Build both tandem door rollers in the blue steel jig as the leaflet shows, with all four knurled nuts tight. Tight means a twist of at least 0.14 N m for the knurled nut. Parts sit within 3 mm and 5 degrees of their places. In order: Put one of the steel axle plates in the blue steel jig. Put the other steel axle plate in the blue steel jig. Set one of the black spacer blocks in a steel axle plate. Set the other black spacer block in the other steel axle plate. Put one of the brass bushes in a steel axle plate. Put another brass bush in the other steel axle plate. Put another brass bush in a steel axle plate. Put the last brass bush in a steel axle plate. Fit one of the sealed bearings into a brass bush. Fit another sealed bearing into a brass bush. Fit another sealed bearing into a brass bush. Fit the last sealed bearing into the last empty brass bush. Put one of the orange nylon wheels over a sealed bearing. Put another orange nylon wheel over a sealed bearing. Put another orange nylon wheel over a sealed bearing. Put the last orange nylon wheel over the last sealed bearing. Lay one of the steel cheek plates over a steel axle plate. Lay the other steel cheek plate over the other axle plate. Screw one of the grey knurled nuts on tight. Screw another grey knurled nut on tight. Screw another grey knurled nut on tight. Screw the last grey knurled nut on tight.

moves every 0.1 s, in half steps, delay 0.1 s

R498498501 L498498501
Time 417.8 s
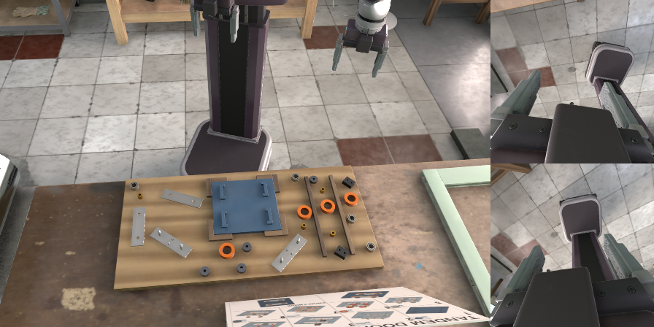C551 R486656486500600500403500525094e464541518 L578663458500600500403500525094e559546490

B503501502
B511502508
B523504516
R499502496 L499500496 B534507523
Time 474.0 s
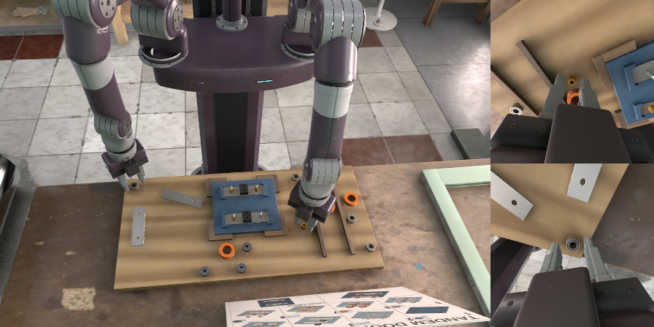C551 R433713401500600500419500442036e435587410 L543714371499600500416499554026e545597408

L500514500
L500524500
L501518502
L501506502
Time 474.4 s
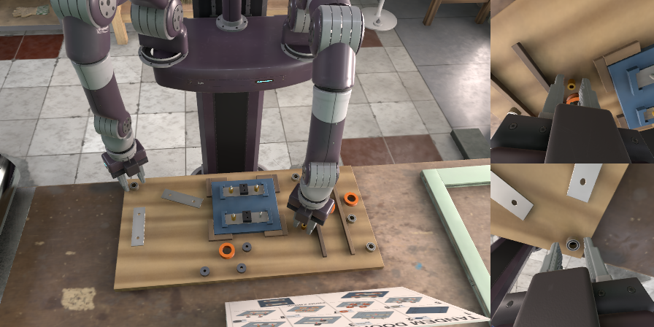C551 R433714401500600500419500442036e435587410 L543717371500600500416499554026e545600407

hold
L500498502
L500498502500500500474
hold
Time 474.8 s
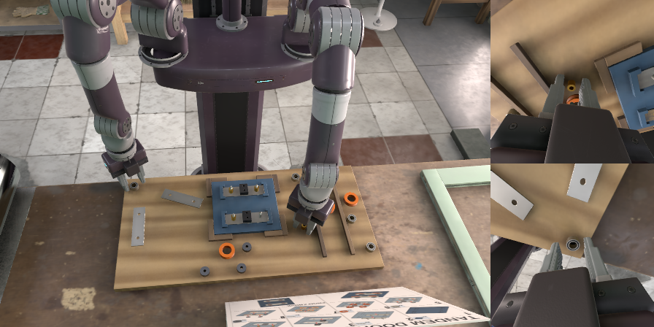C551 R433713401500600500419500442036e435587410 L543718371500600500416500554023e545600406

hold
hold
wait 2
L501474502
L497450503500504500500
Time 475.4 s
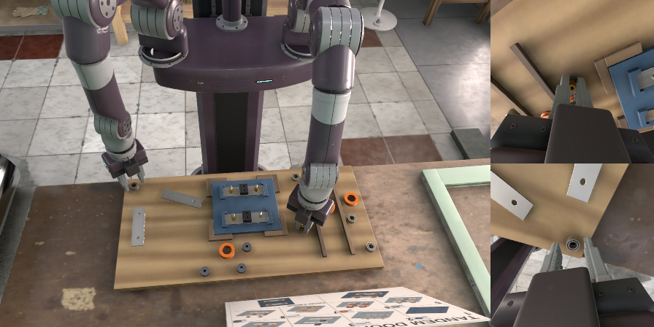C551 R433714401500600500419500442036e435587410 L543717371500600500416499554011e545600406

L476436507500526498500
L450436513503552497500
L424458519505576495500
L409484522506590493500
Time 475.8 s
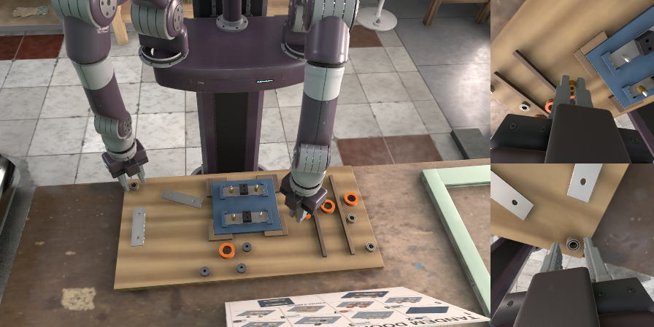C551 R433713401500600500419500442036e435587410 L536705373502600500433501574011e541591411

L409498520503590495500
L420504516503578497500
L448514513502548499500
L473524508500518500500
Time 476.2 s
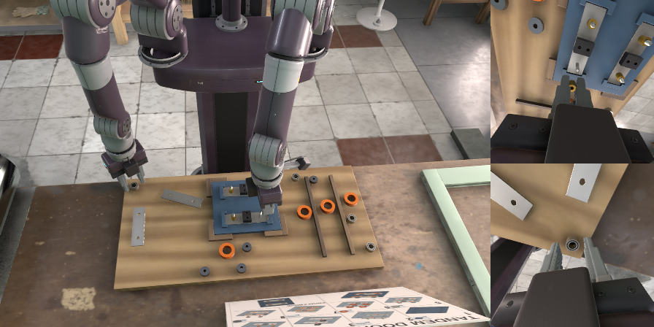C551 R432714401500600500419500442036e435587410 L517705377507600501487500599011e528590414

L491518504
L500508502
L501500502500500500500
hold
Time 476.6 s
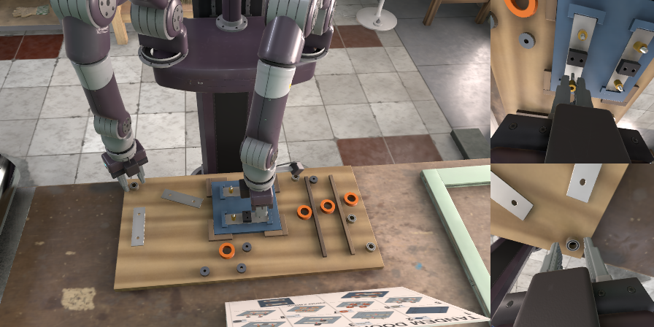C551 R433714401500600500419500442036e435587410 L515708377507600501491500600011e525593413

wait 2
L501500502
L500504502
L500506502
L500504502
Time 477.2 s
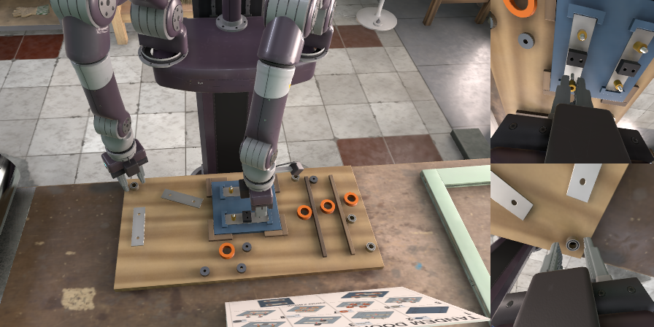C551 R433714401500600500419500442036e435587410 L515708377507600501491500600011e524593413

L498504501
L498508501
L498508501
L498508501
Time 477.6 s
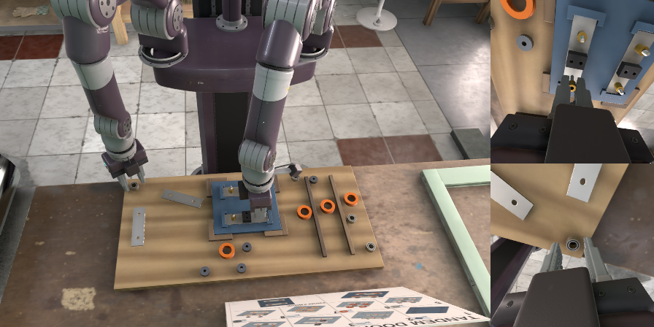C551 R433714401500600500419500442036e435587410 L515710377507600501491500600011e524594413

L498510501499502504500
L500508502498500508500
L501508502498500510500
L501508502500500510500
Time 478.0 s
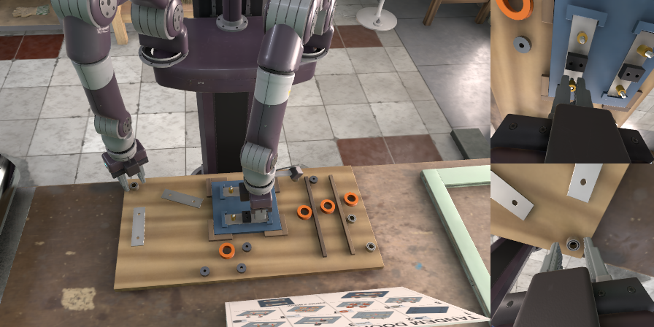C551 R433713401500600500419500442036e435587410 L515712377505600500491500600011e525596412

L503508503
L504510501499500504500
L501508502
L501504502
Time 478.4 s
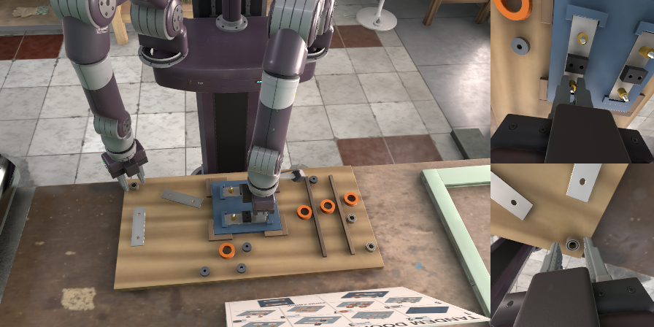C551 R433714401500600500419500442036e435587410 L515714377500600500492500600011e526597411

hold
hold
R500512502 L501502502500500500510
R500522502 L501502502500500500509
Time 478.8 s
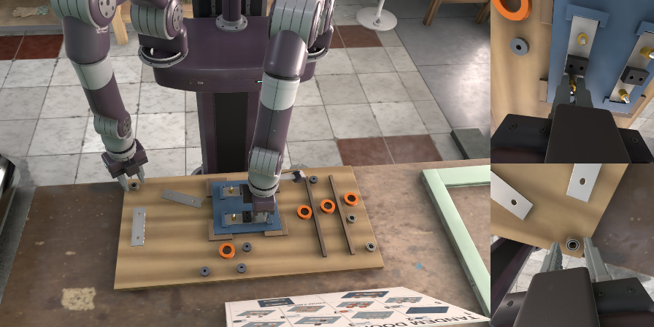C551 R432714401500600500419500442036e435587410 L515715377500600500492500600012e526597411

R500516502e496516483 Le500502502
R501506502500500500500e499506487
Re501502496
hold
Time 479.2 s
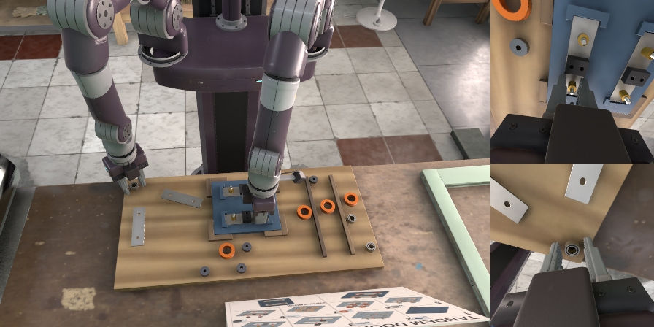C551 R432717401500600500419500442036e434591407 L515715377500600500492500600020e526597411

hold
R501498502500500500464
hold
hold
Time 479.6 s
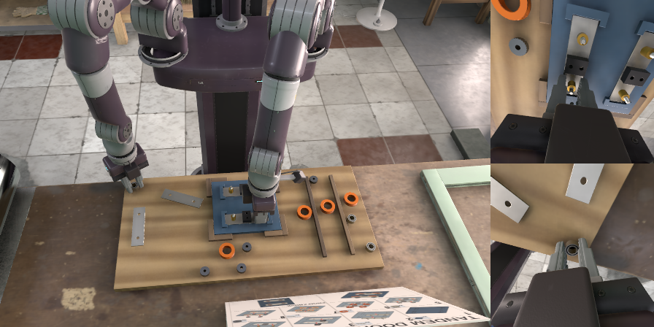C551 R432717401500600500419500442021e434591407 L515715377500600500492500600020e526598411

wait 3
R502472500 L501474502
R506448499500498500500 L508450500500498500500
R531434501502488499500 L537448492500488500500
R560436498505474495500 L570460481500474500516
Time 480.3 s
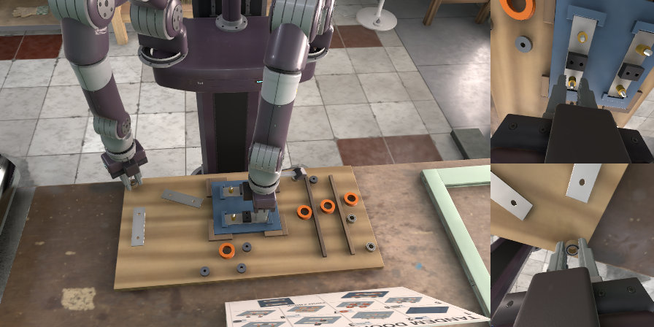C551 R433712400500600500419500442021e435586410 L516710377500600500491500600020e527593413

R590458494508462494500 L590476474500464500500
R607484492508452492500 L601492472500458500500
R611496491511448490500 L603500471500456498500
R610498493511448490500 L603500471500454498500
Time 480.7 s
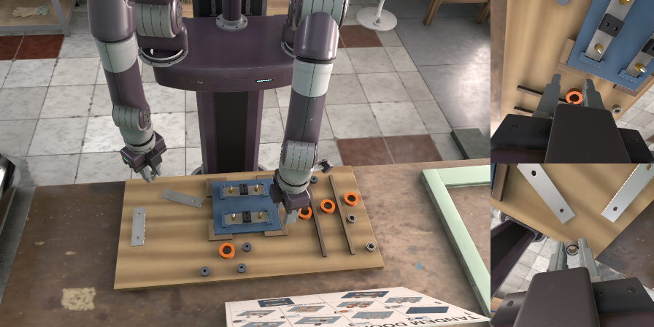C551 R450703400502600505437505423021e449579413 L533704372499600500467500594036e539590412

R610498493511448490500 L603498471500454498500
R610498495512448493500 L605500473499456498500
R610498495512448494500 L605504471499456498500
R607498492512448494500 L603510471500454498500
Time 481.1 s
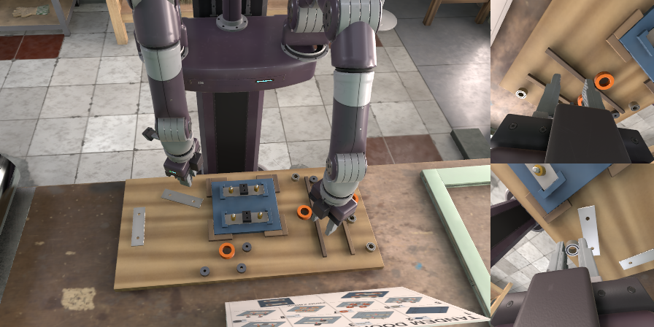C551 R473703398503599515471515405021e466581412 L555705365500600500438500578036e552593409

R598498494512454494500 L599524472499454498500
R583502495509460496500 L590536474499456498500
R556514497507476497500 L570538481498464500500
R529524500502490499500 L548532489498474500500
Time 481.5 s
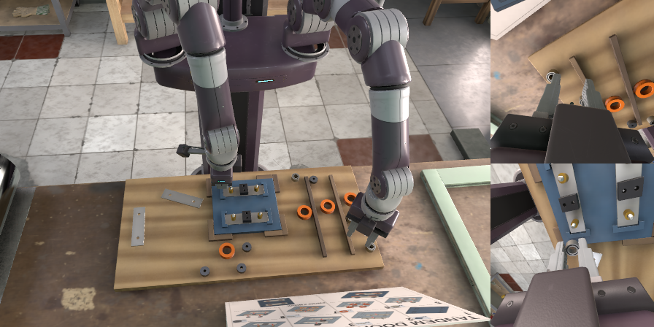C551 R494703396498597523505523403021e480586411 L577709358500600500415499553036e565603406

R510520500 L522518495499486498500
R500508502
hold
hold
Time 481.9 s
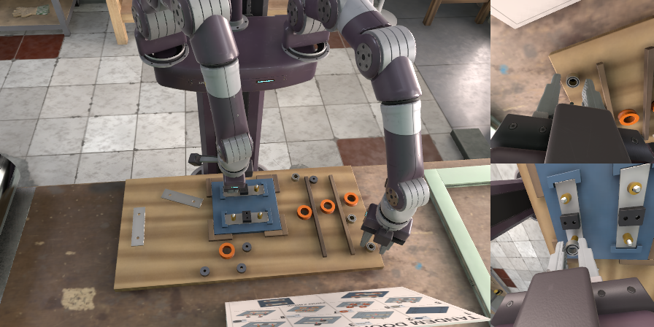C551 R498707396497597524510524403021e484590410 L584714357500600500409500542036e569608405

hold
L500498500
hold
hold
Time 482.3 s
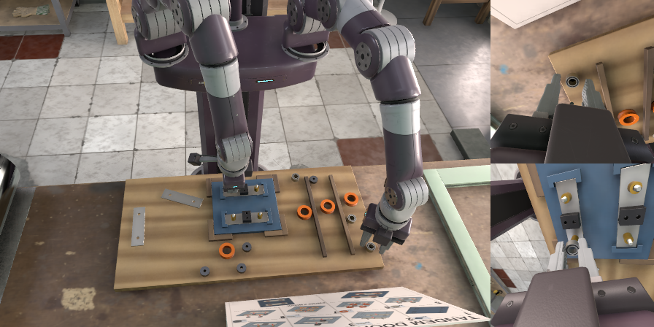C551 R498707396497597524510524403021e484590410 L584714357500600500409500543036e569608405

R496498501
R495500503 L496496501
R495500503
hold
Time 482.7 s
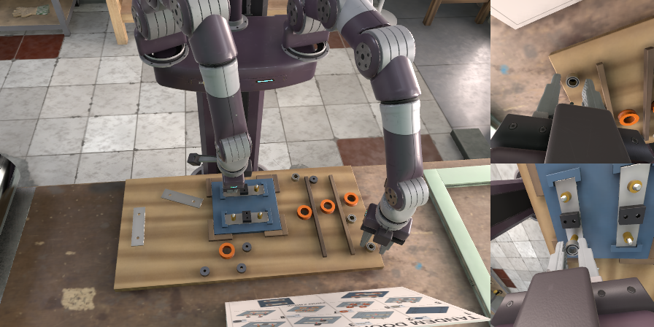C551 R498707396498597524510524403021e484590410 L583714356500600500410500543036e569608405

hold
hold
R500500502
R500504502
R500508502
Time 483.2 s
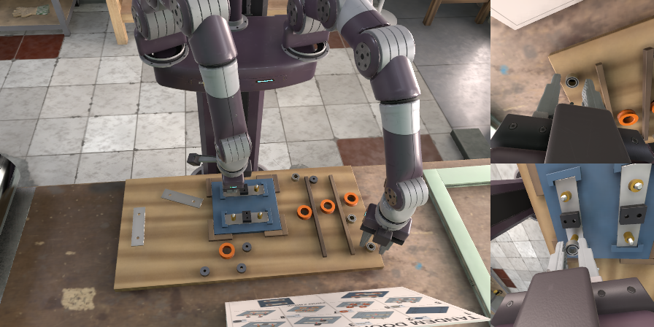C551 R498707396497597524510524403021e484590410 L583714356500600500410500543036e569608405

R499510504
R499510504
R500510502
R500508502
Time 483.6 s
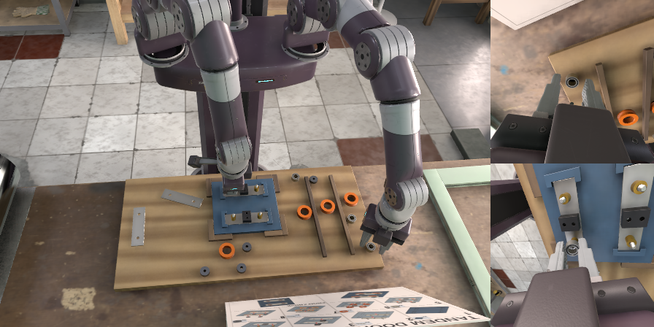C551 R498710396497597524510524403021e484592409 L583714356500600500410500543036e569608405

R497504503
R495500503
R497498503498502500500
R501498506
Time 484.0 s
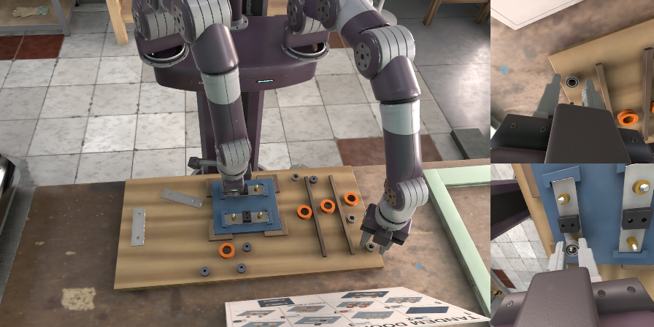C551 R498711396498597524509524403021e484593409 L583714356500600500410500543036e569608405

R501498506490500500500
R497498505480498497500
R495500505474500498500
R495500505472500498500 L497496503
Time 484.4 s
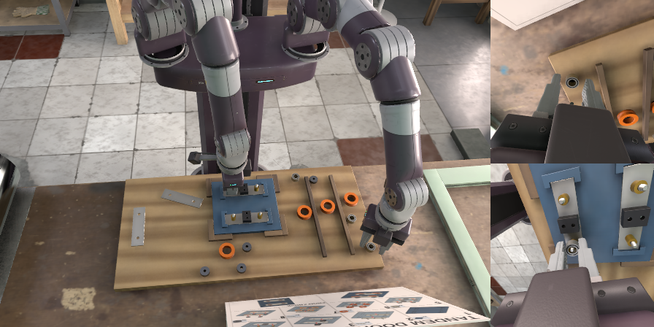C551 R498711397499599513510513401021e485591411 L583714356500600500410500543036e569608405

R499502504480500499500
R499504504490500500500
R500508502
R500510502
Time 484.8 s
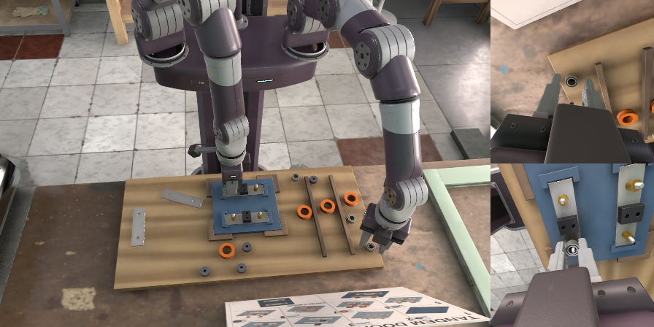C551 R498712397500600499509499400021e486588415 L583714357500600500410500543036e569608405

R498512501
R498508501
hold
hold
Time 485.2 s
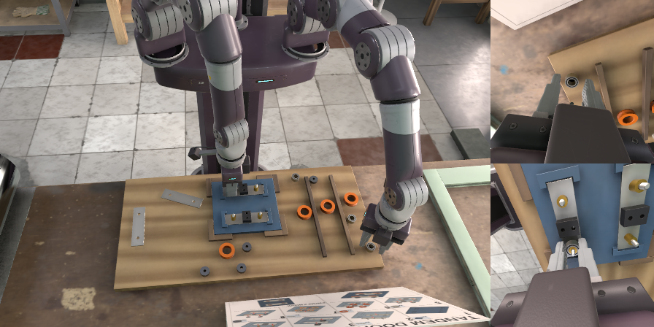C551 R498714397500600500509500400021e487590414 L583714356500600500410500543036e569608405

hold
R500502502500500500510 L500512502
R500502502500500500509 L499524504
L500518502
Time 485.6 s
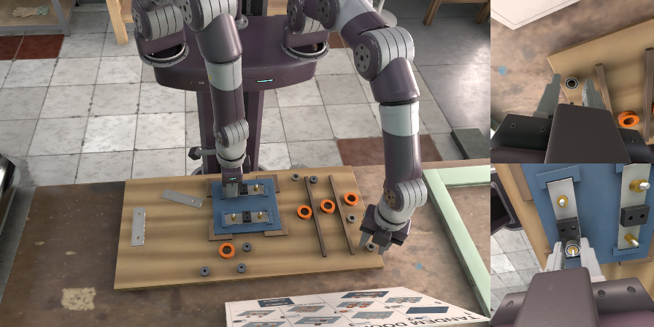C551 R498714397500600500509500400031e487590414 L583716357500600500410500543036e569609405

R498498501
L498498501
hold
hold
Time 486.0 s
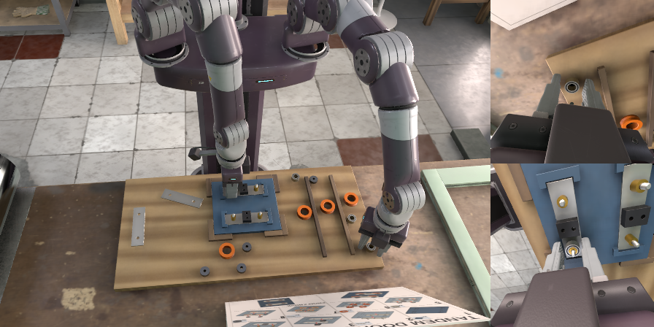C551 R498714397500600500509500400030e487591414 L583718357500600500410500543036e569611404

L498496501500500500464
hold
hold
L500498502
